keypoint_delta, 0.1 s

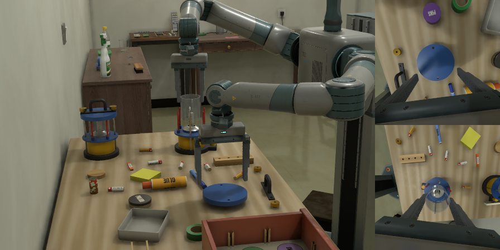R -2 490 1916, 0 100 0, -100 0 9, 74. L 87 625 1479, 0 100 1, -99 0 -14, 127. Base. Camera 688, -1 30 96, 100 3 0

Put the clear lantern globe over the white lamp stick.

R501525501495500500504500499 L500500500 B500500500
